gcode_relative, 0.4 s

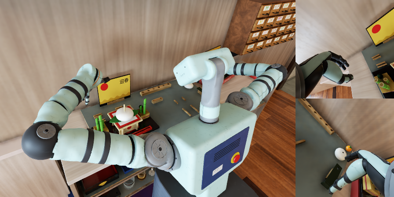R 491 -483 888, 0 1 -100, 100 0 0, 81, tips 13 -10 103, 17 89 104, 4 89 106. L 498 329 1055, 0 0 -100, -94 -34 0, 22, tips 13 -22 105, 20 -57 105, 5 -57 105. Base. Camera -179 444 1584, 65 -45 -62, -53 -84 5

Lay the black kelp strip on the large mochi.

T1 G91 G1 X-0.7 Y-5.6 Z-18.6 A-0.3 B0.1 C0.0 S80.6
T2 G91 G1 X0.0 Y0.0 Z0.0 A0.0 B0.0 C0.0 S21.8
